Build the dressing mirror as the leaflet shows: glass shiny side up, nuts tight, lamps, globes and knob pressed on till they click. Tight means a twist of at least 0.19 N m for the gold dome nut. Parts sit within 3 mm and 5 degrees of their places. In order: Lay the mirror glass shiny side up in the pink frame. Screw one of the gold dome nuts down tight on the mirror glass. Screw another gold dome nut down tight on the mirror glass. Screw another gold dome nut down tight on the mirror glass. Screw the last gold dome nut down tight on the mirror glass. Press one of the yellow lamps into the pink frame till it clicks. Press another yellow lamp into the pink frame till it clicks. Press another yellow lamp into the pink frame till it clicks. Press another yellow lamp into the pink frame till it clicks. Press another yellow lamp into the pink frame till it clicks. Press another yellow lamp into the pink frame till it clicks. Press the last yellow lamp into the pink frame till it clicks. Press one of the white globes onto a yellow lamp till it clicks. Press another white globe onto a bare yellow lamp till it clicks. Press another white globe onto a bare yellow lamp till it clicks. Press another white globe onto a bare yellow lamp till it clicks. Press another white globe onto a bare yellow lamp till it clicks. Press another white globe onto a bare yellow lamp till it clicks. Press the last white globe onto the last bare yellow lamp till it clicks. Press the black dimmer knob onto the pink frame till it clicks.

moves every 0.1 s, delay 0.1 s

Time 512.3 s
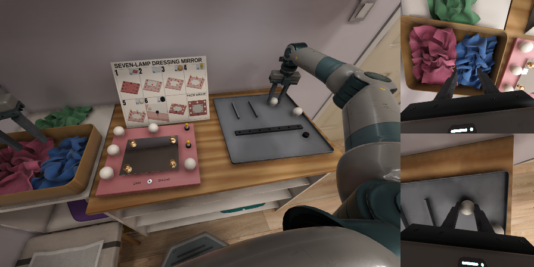C549 R604636427500600500599500486042e615563342 L357605331500600500590500543060e339556249 E481549

hold
R500499499500500500500
hold
hold
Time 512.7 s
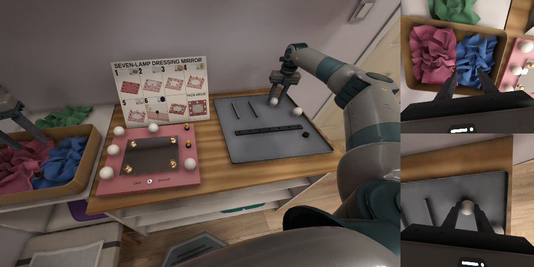C549 R604636427500600500599500486042e615563342 L357605331500600500590500543060e339556249 E481549

hold
hold
R500491499
R500481499
R499465498
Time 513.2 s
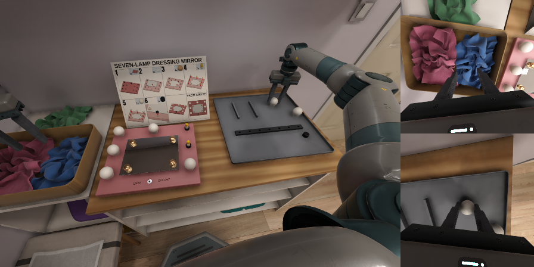C549 R604635427500600500599500486042e615562342 L357605331500600500590500543060e339556249 E481549

R496452496
R486448490e504476500
R475452482
R462467473
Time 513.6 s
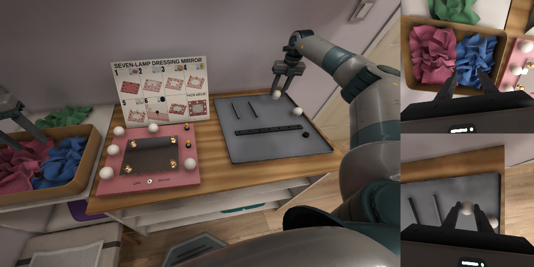C549 R602621426500600501599500486042e617556341 L357605330500600500590500543060e339556249 E481549

R452483466
R447494463
R445498461
R445499461
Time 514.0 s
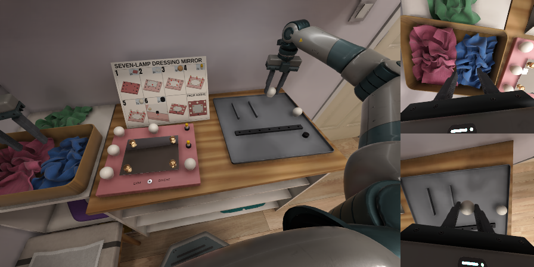C549 R588613416501600501599499486042e622554338 L357605331500600500590500543060e339556249 E481549

R444500461
R444500462
R444500462
R444500462
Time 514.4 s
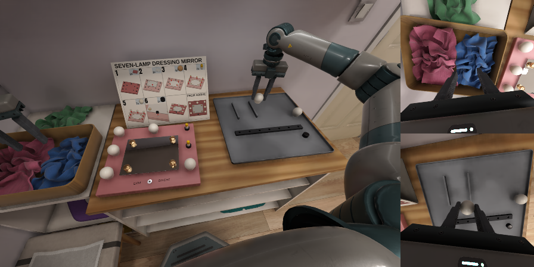C549 R568613403501600501599500486042e622555337 L357605331500600500590500543060e339556249 E481549

R444500461
R444500461e481501514
R445499461
R445499462
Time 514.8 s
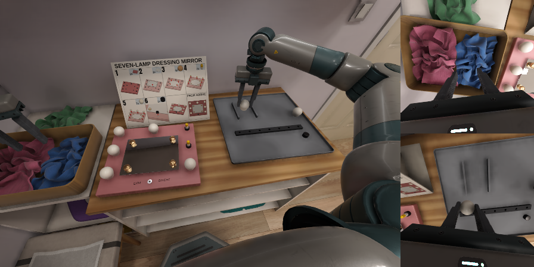C549 R549613390500600501599500486042e618556341 L357605331500600500590500543060e339556249 E481549

R445499462
R445499462
R445499462
R446499462
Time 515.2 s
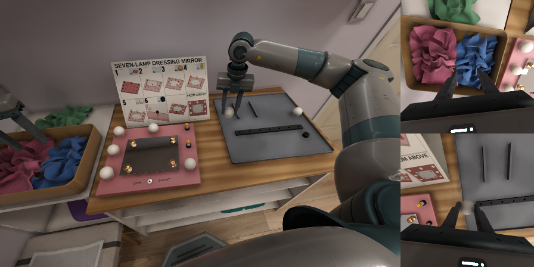C549 R529613377500600501599500486042e608556347 L357605331500600500590500543060e339556249 E481549

R446500462
R446501463e453500519
R447502463
R449503464
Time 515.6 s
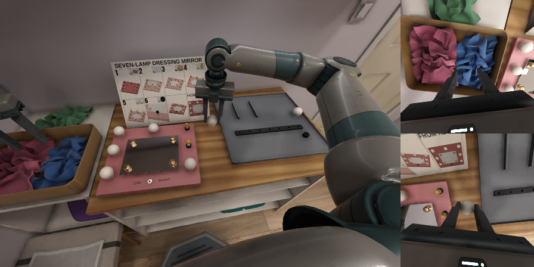C549 R510613365500600501599500486042e593557354 L357605331500600500590500543060e339556249 E481549

R453506466
R461509472
R469511478
R481512486
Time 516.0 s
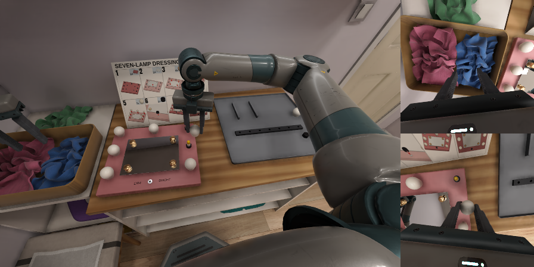C549 R493616353500600500599500486042e577559359 L357605331500600500590500543060e339556249 E481549

R490510492
R497507496
R500503498
hold
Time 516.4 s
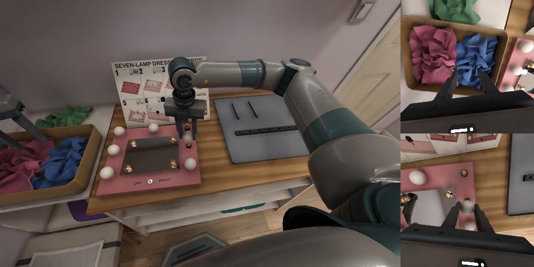C549 R487620350500600500599500486042e571561360 L357605331500600500590500543060e339556249 E481549

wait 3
R502499500
R503499500
hold
hold
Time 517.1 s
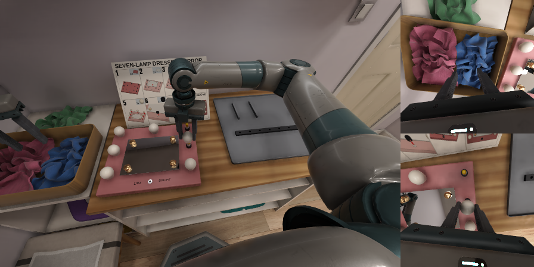C549 R488620350500600500599500486042e571561360 L357605331500600500590500543060e339556249 E481549

hold
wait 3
R501506500
R501513500
R501518500
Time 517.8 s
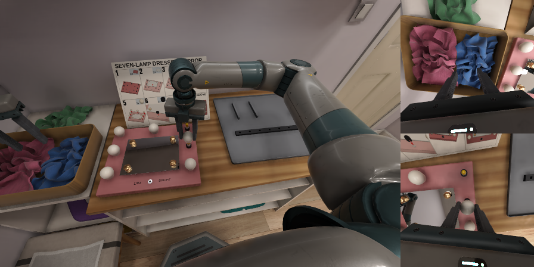C549 R488620350500600500599500486042e572562360 L357605331500600500590500543060e339556249 E481549

R501518500
R501515499
R501512499
R501509500
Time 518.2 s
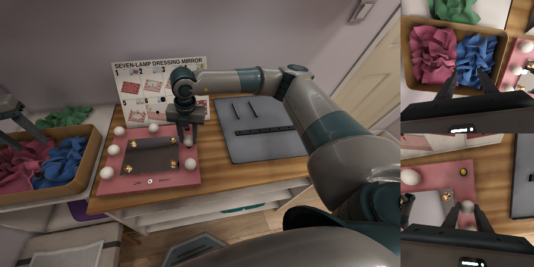C549 R488627350500600500599500486042e572566359 L357605331500600500590500543060e339556249 E481549

R501508500
R501508500
R501507499
hold
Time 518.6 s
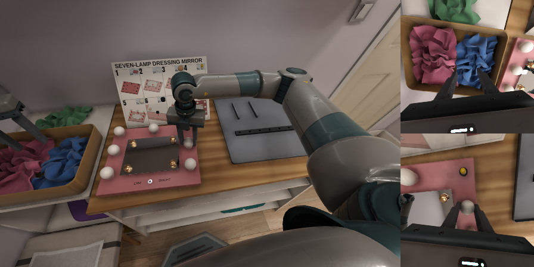C549 R488630350500600500599500486042e572568359 L357605331500600500590500543060e339556249 E481549

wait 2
R502501500
R502499500
R502498500
hold
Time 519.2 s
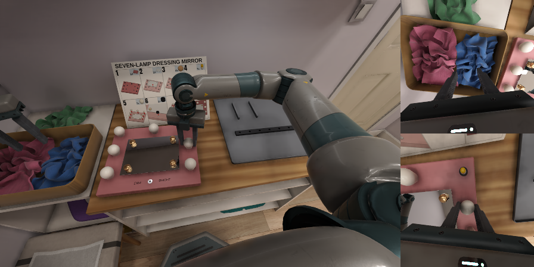C549 R488630350500600500599500486042e572568359 L357605331500600500590500543060e339556250 E481549

hold
R502498500500500500516
hold
R501498499
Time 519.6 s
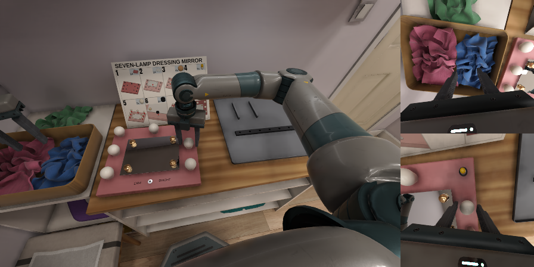C549 R488630350500600500599500486058e572568359 L357605331500600500590500543060e339556249 E481549

hold
hold
hold
hold
R501491500
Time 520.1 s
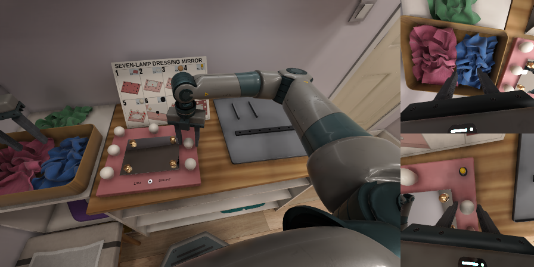C549 R488630350500600500599500486058e572568359 L357605331500600500590500543060e339556249 E481549

R502482500
R509471503500501500500
R519466506500503500500
R535473513500505500500
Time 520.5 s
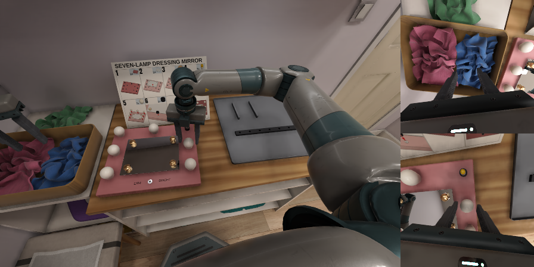C549 R489625350500600500599500486058e573565359 L357605331500600500590500543060e339556249 E481549

R550486518500508500500
R560496523500509500500
R564499525500510500500
R565499525500510499500e559495477
